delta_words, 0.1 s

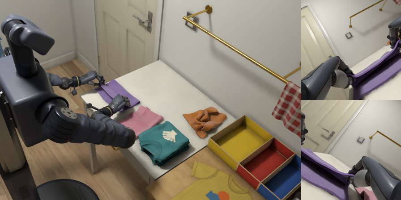R -76 1248 1280, 46 66 59, 45 -75 49, 0, tips 14 37 126, 20 50 125, 4 49 125, -12 47 122, -28 49 109. L -214 1250 1436, 72 65 24, -58 75 -31, 0, tips 14 -37 125, 17 -50 125, 4 -49 126, -13 -47 122, -28 -49 110. Base. Camera 2095, 4 69 72, 100 -6 0

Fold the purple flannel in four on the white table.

R left 4 down 5 near 5 ccw 1 tipright 1t503529487i500485493m501494497r500500500l500500500 L left 6 down 5 near 4 tipaway 1 ccw 1 tipright 1t503471488i502516494m501507496r500500500l500500500 B500500500
